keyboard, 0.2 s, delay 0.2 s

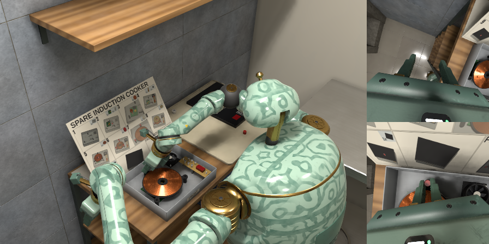R -126 1030 1046, -43 88 17, 37 0 93, 13. L -249 922 741, -31 93 21, 55 -1 84, 59. Base. Camera 1079, 1 61 79, 100 -1 0

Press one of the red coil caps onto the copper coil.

R> x13
